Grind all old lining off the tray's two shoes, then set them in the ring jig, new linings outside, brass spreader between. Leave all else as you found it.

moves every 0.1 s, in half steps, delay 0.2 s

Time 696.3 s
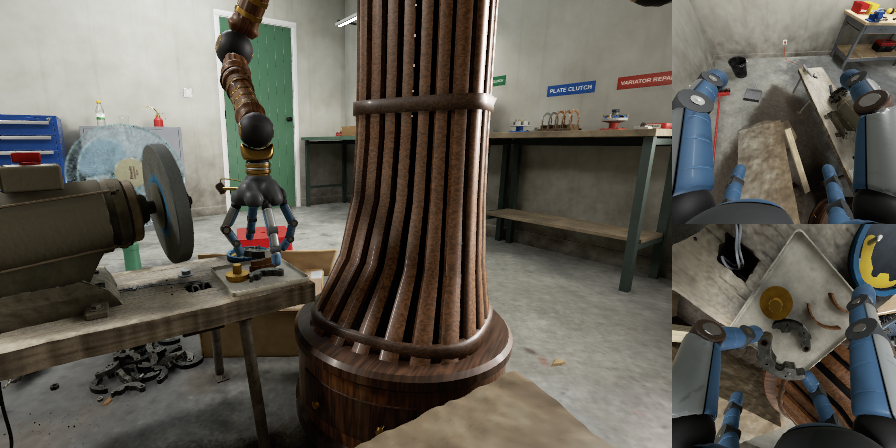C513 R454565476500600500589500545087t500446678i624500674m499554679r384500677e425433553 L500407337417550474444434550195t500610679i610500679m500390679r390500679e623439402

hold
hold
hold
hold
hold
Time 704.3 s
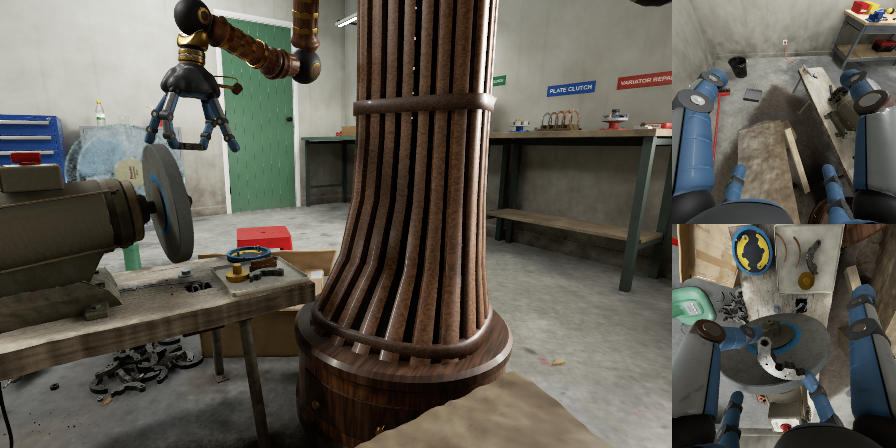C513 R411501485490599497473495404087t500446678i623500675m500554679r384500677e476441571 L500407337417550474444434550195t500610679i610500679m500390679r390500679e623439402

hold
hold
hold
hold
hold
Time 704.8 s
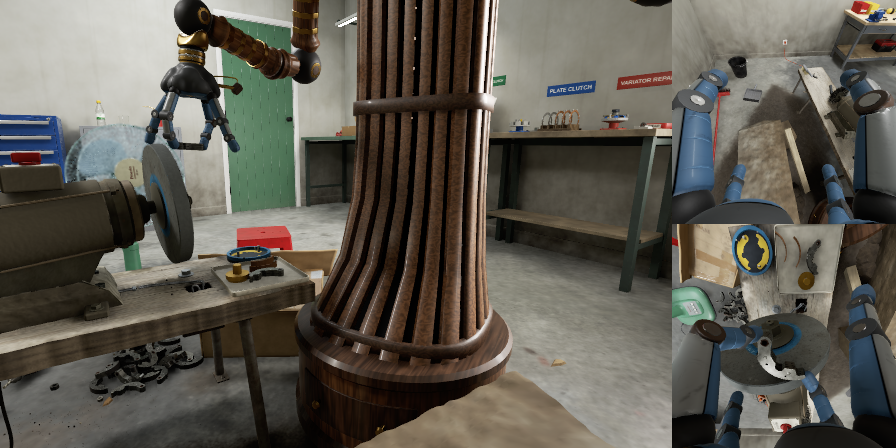C513 R411501485490599497473495404087t500446678i623500675m500554679r384500677e476441571 L500407337417550474444434550195t500610679i610500679m500390679r390500679e623439402

hold
hold
hold
hold
hold
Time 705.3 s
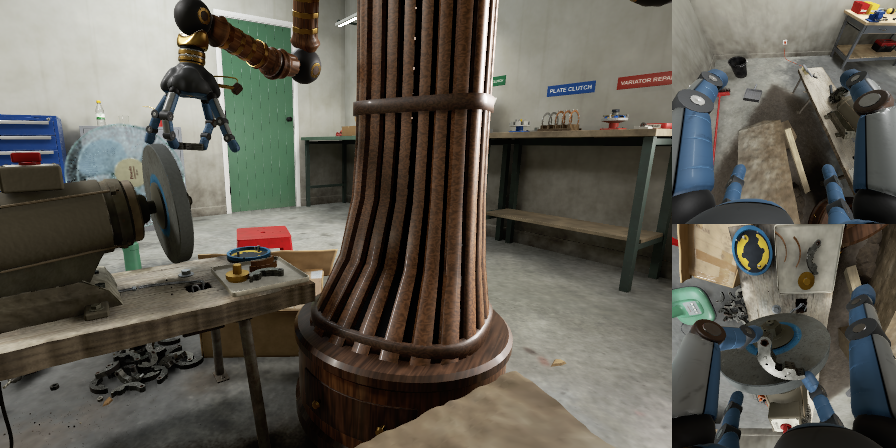C513 R411501485490599497473495404087t500446678i623500675m500554679r384500677e476441571 L500407337417550474444434550195t500610679i610500679m500390679r390500679e623439402

hold
hold
hold
hold
hold
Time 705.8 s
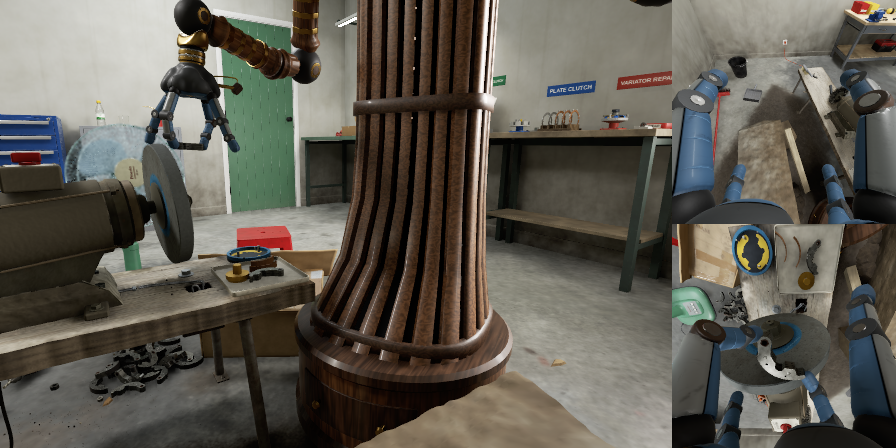C513 R411501485490599497473495404087t500446678i623500675m500554679r384500677e476441571 L500407337417550474444434550195t500610679i610500679m500390679r390500679e623439402

hold
hold
hold
hold
hold
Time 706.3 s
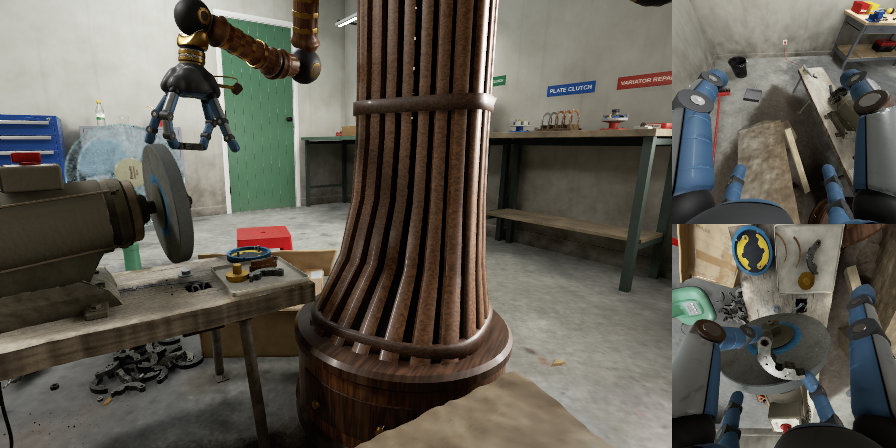C513 R411501485490599497473495404087t500446678i623500675m500554679r384500677e476441571 L500407337417550474444434550195t500610679i610500679m500390679r390500679e623439402

hold
hold
hold
hold
hold
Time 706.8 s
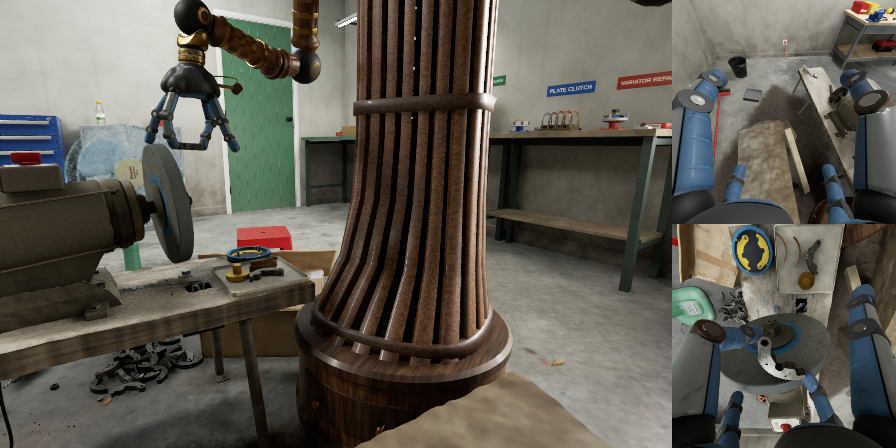C513 R411501485490599497473495404087t500446678i623500675m500554679r384500677e476441571 L500407337417550474444434550195t500610679i610500679m500390679r390500679e623439402

hold
hold
hold
hold
hold
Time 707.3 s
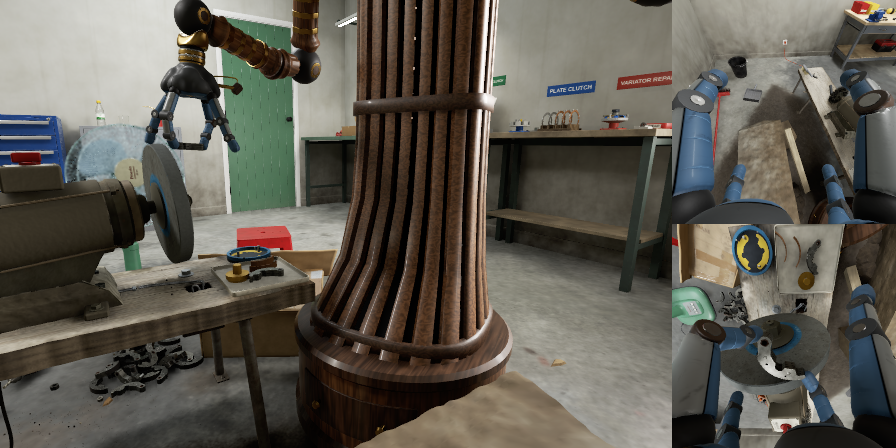C513 R411501485490599497473495404087t500446678i623500675m500554679r384500677e476441571 L500407337417550474444434550195t500610679i610500679m500390679r390500679e623439402

hold
hold
hold
hold
hold
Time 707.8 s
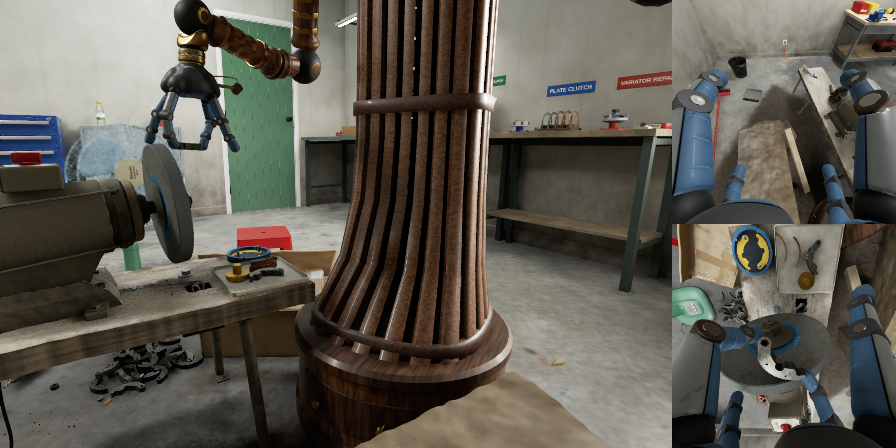C513 R411501485490599497473495404087t500446678i623500675m500554679r384500677e476441571 L500407337417550474444434550195t500610679i610500679m500390679r390500679e623439402

hold
hold
hold
hold
hold
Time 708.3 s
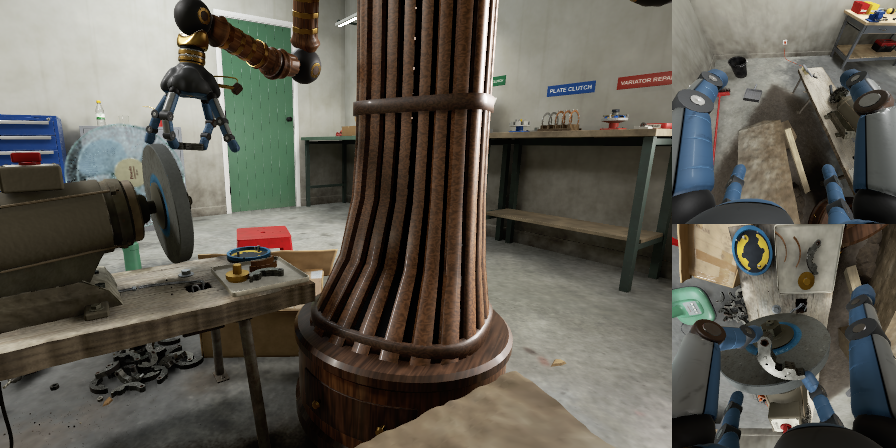C513 R411501485490599497473495404087t500446678i623500675m500554679r384500677e476441571 L500407337417550474444434550195t500610679i610500679m500390679r390500679e623439402

hold
hold
hold
hold
hold
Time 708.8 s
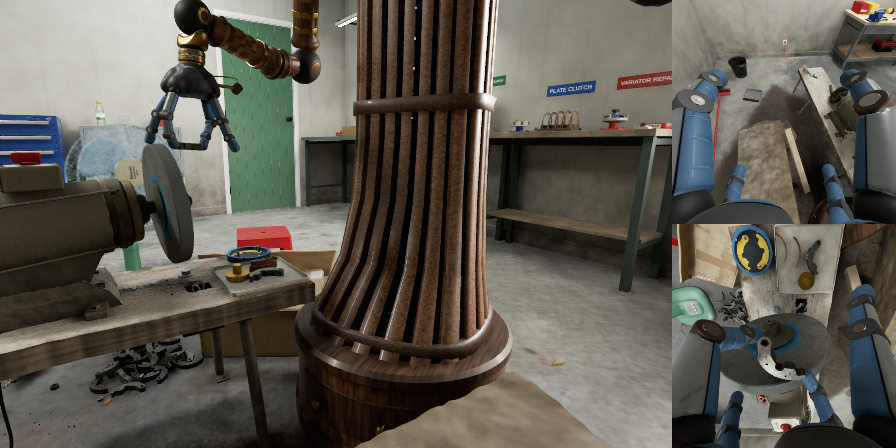C513 R411501485490599497473495404087t500446678i623500675m500554679r384500677e476441571 L500407337417550474444434550195t500610679i610500679m500390679r390500679e623439402

hold
hold
hold
hold
hold
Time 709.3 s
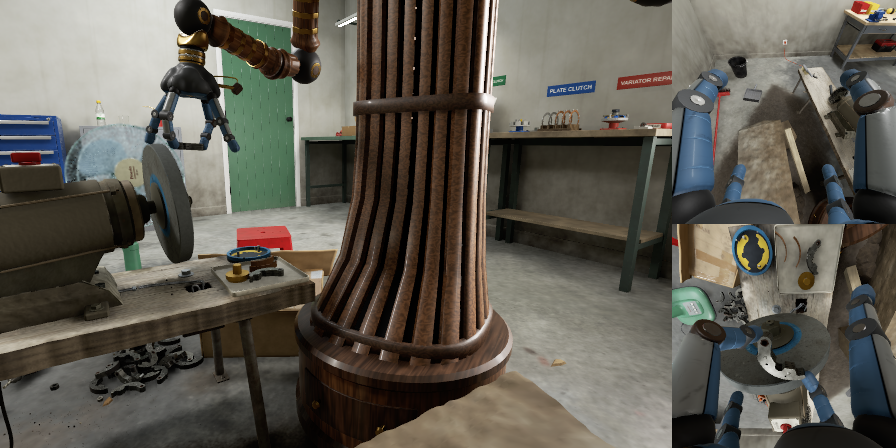C513 R411501485490599497473495404087t500446678i623500675m500554679r384500677e476441571 L500407337417550474444434550195t500610679i610500679m500390679r390500679e623439402

hold
hold
hold
hold
hold
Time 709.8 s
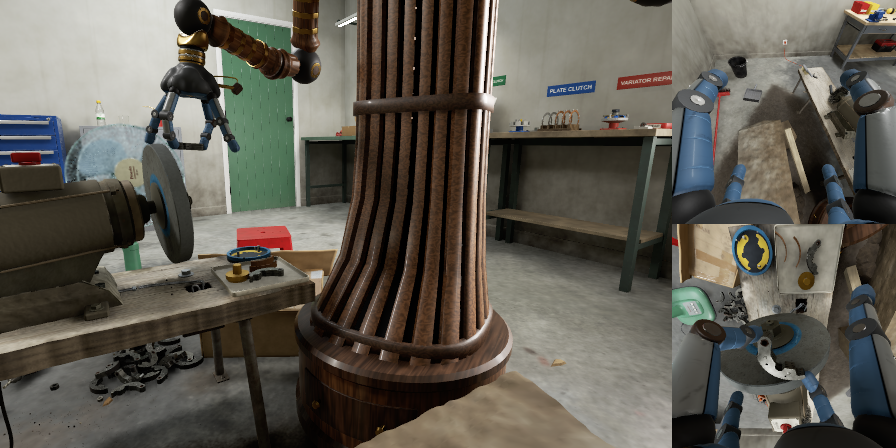C513 R411501485490599497473495404087t500446678i623500675m500554679r384500677e476441571 L500407337417550474444434550195t500610679i610500679m500390679r390500679e623439402

hold
hold
hold
hold
hold
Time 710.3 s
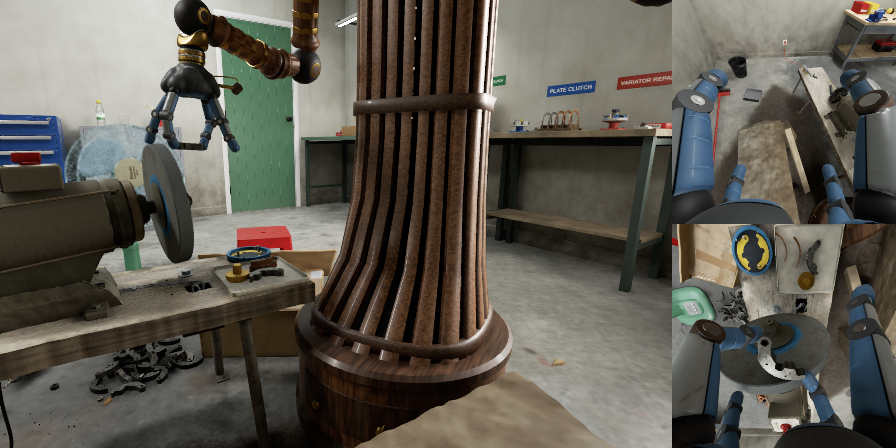C513 R411501485490599497473495404087t500446678i623500675m500554679r384500677e476441571 L500407337417550474444434550195t500610679i610500679m500390679r390500679e623439402

hold
hold
hold
R496502492
R492504486
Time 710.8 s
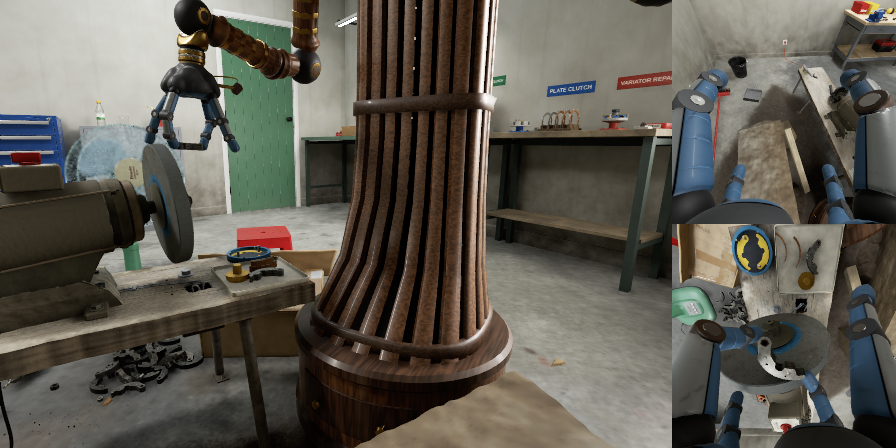C513 R411501485490599497473495404087t500446678i623500675m500554679r384500677e476441571 L500407337417550474444434550195t500610679i610500679m500390679r390500679e623439402

R494504488
R498502494500500502500
hold
hold
hold
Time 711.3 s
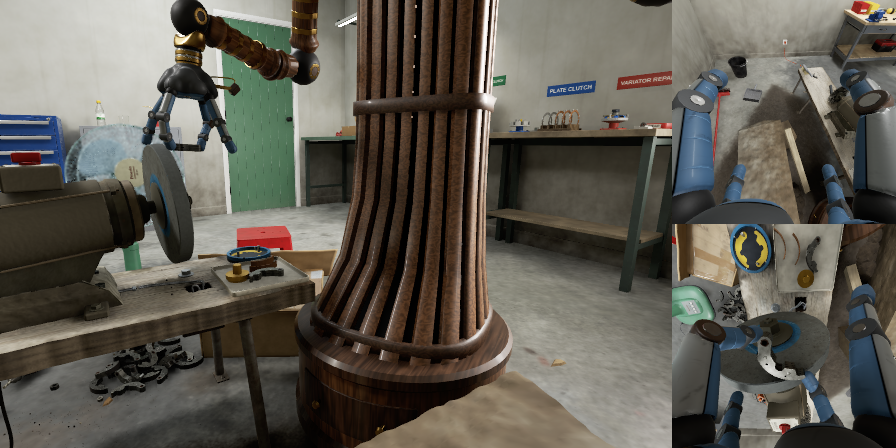C513 R410502483489599497473494404087t500446678i623500675m500554679r384500677e475442569 L500407337417550474444434550195t500610679i610500679m500390679r390500679e623439402

hold
hold
R496502496
R494502494
R494500492
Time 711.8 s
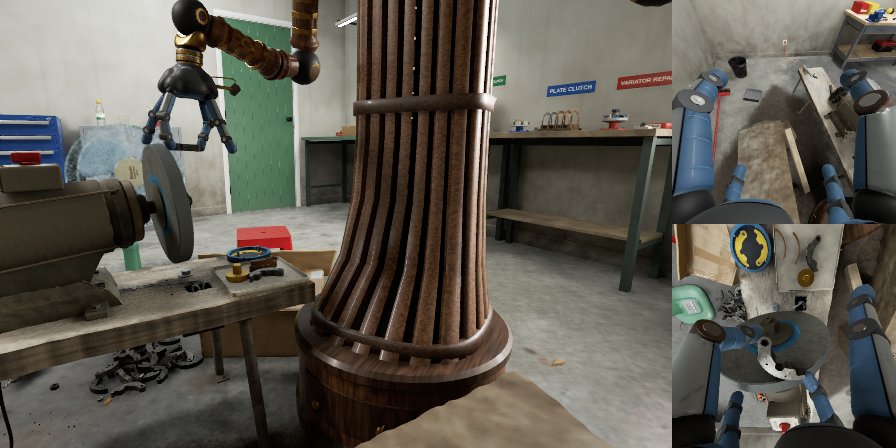C513 R410502483489599497473494404087t500446678i623500675m500554679r384500677e475442569 L500407337417550474444434550195t500610679i610500679m500390679r390500679e623439402

R496500494
hold
hold
hold
hold
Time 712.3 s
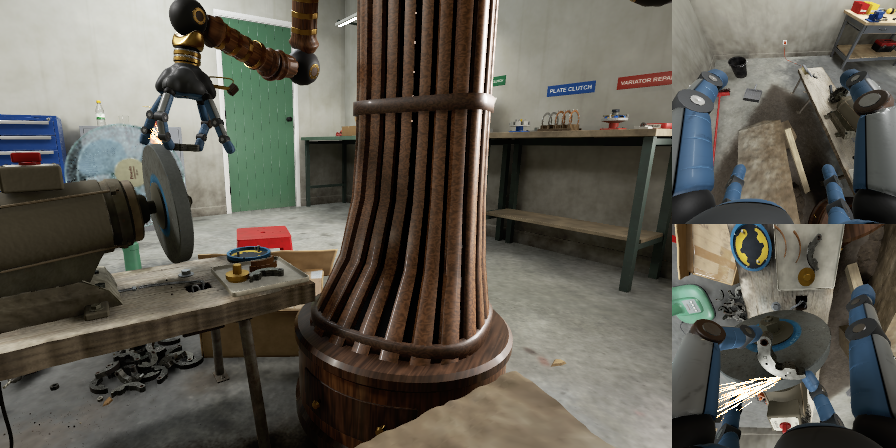C513 R409502483489599497473495404087t500446678i623500675m501553678r384500677e475442568 L500407337417550474444434550195t500610679i610500679m500390679r390500679e623439402

hold
hold
hold
hold
Rt500529490i506500496m497459482
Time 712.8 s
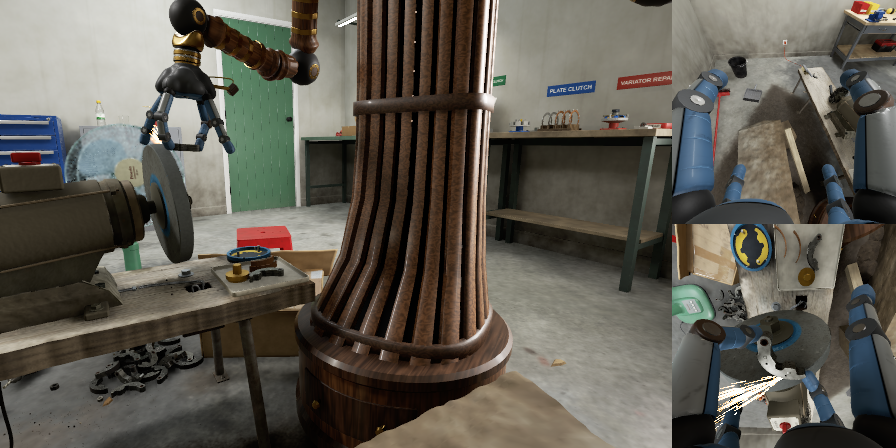C513 R409502483489599498473495404087t500446678i623500675m501553678r384500677e475442568 L500407337417550474444434550195t500610679i610500679m500390679r390500679e623439402

hold
hold
hold
hold
Rt500531489m500460484
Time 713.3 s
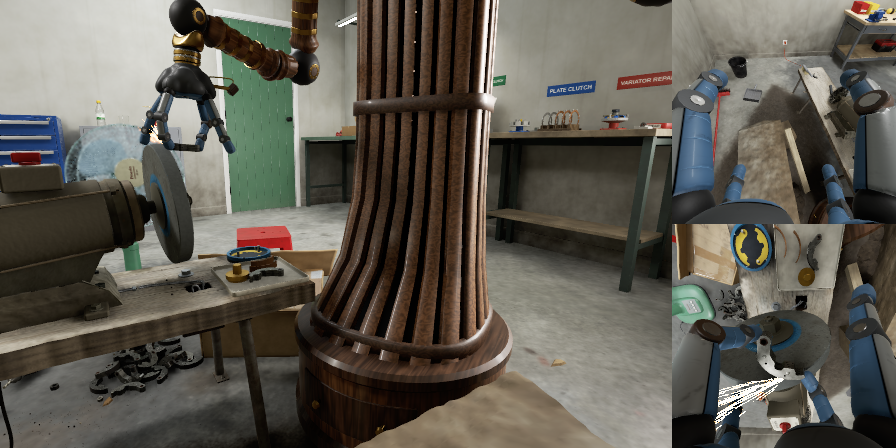C513 R409502483489599498473495404087t500445679i624500674m499552678r384500677e475442568 L500407337417550474444434550195t500610679i610500679m500390679r390500679e623439402

hold
hold
hold
hold
R500502494
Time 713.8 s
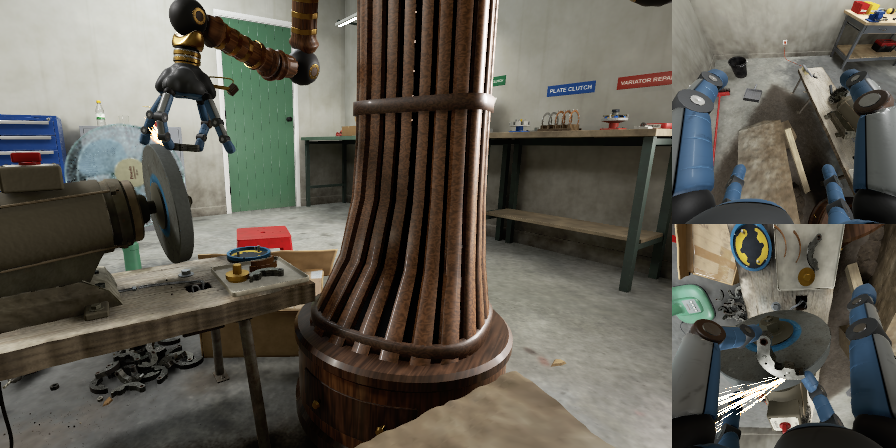C513 R409502483489599497473495404087t500445679i624500674m500552678r384500677e475442568 L500407337417550474444434550195t500610679i610500679m500390679r390500679e623439402

hold
hold
hold
hold
hold
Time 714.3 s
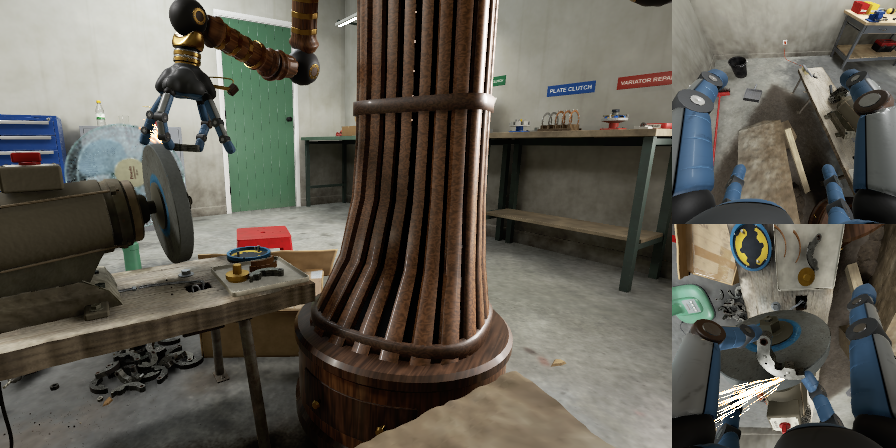C513 R409502483489599497473495404087t500445679i624500674m500552678r384500677e475442568 L500407337417550474444434550195t500610679i610500679m500390679r390500679e623439402

hold
hold
hold
hold
hold
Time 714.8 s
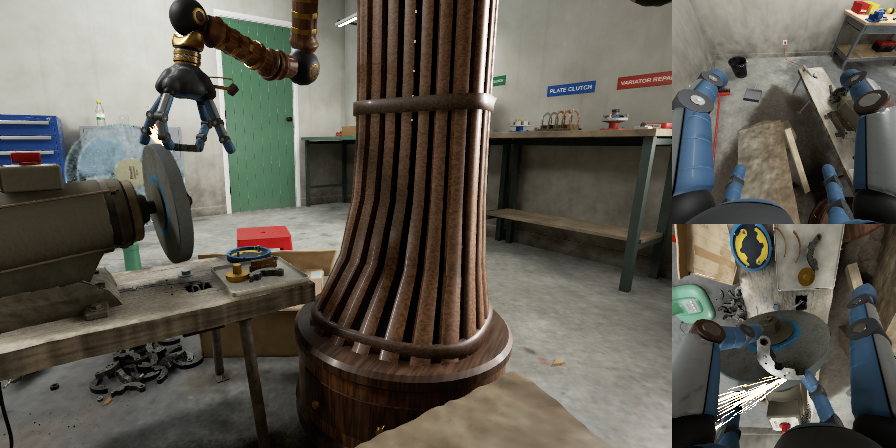C513 R409502483489599497473495404087t500445679i624500674m500552678r384500677e475442568 L500407337417550474444434550195t500610679i610500679m500390679r390500679e623439402

hold
hold
hold
hold
hold
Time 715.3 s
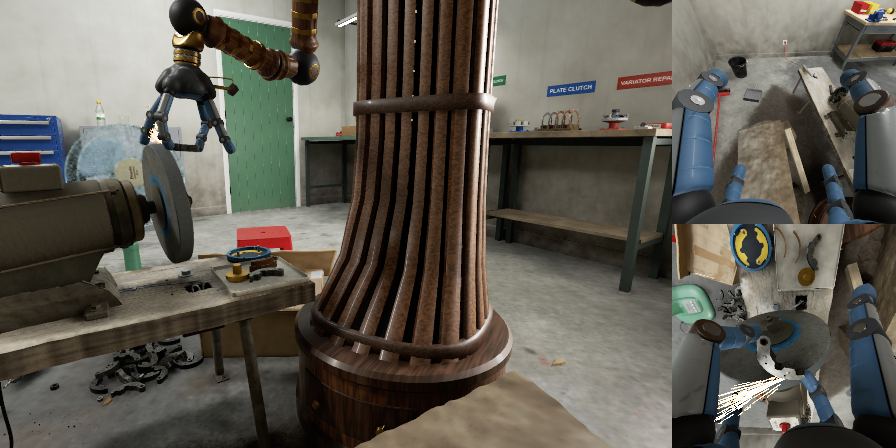C513 R409502483489599497473495404087t500445679i624500674m500552678r384500677e475442568 L500407337417550474444434550195t500610679i610500679m500390679r390500679e623439402

hold
hold
hold
hold
hold
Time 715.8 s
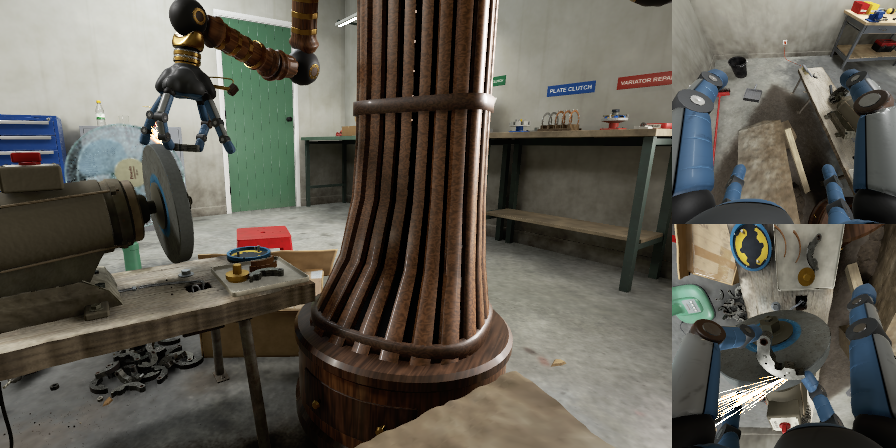C513 R409502483489599497473495404087t500445679i624500674m500552678r384500677e475442568 L500407337417550474444434550195t500610679i610500679m500390679r390500679e623439402

R498500494502494500500m498461484
R496500494502488498500
R496500494502486498500
R496500494502488498500
R496502494502488498500
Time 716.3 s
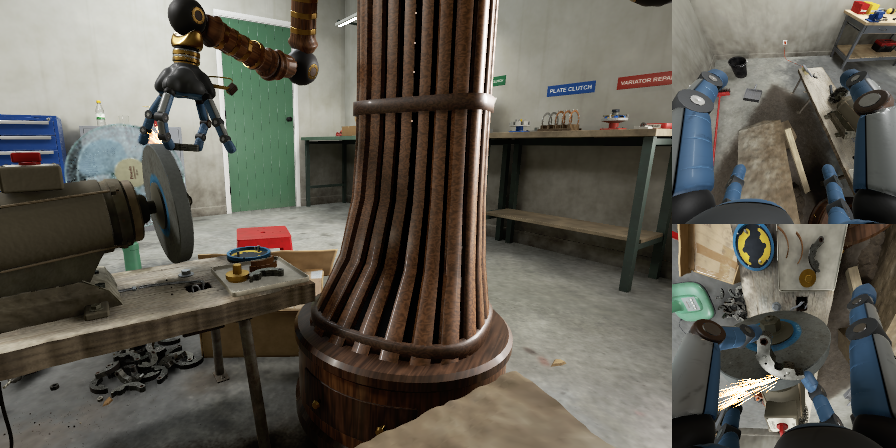C513 R409502483490600498478496403087t500445679i624500674m499552678r384500677e473442568 L500407337417550474444434550195t500610679i610500679m500390679r390500679e623439402

R496502494502486498500
R496500496504486498500
R496500496502486498500
R496500494502486498500
R496500494502488498500
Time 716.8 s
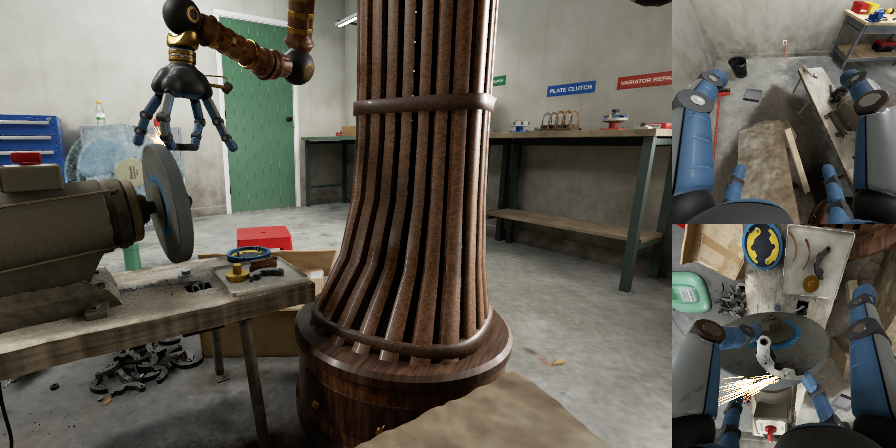C513 R408501483493600500490499400087t500445679i624500674m499552678r384500677e470442568 L500407337417550474444434550195t500610679i610500679m500390679r390500679e623439402

hold
R498502494500496500500
Rt500531488m500461484
hold
hold
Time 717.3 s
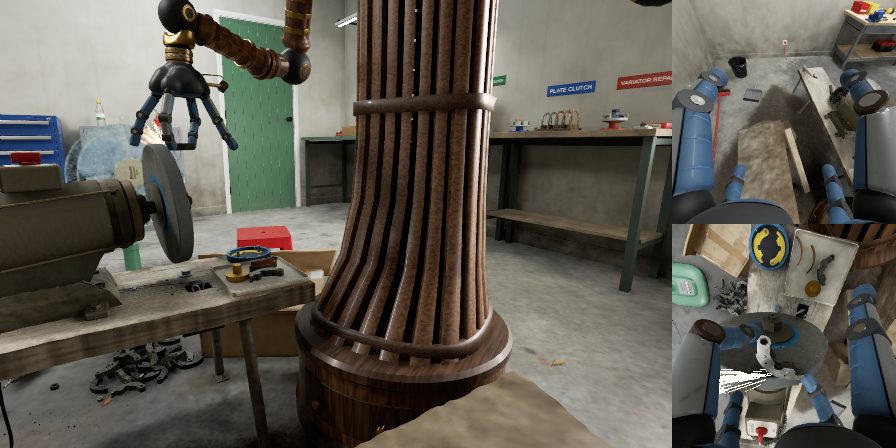C513 R407501483494600501497500400087t500445679i624500674m499552678r384500677e468442567 L500407337417550474444434550195t500610679i610500679m500390679r390500679e623439402

hold
hold
hold
hold
hold
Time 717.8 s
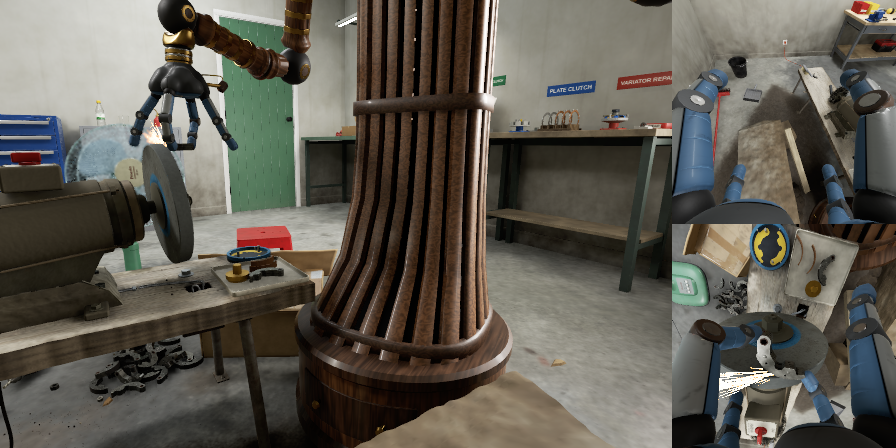C513 R407501483494600501498500400087t500445679i624500674m500552678r384500677e468442567 L500407337417550474444434550195t500610679i610500679m500390679r390500679e623439402

hold
hold
hold
hold
hold
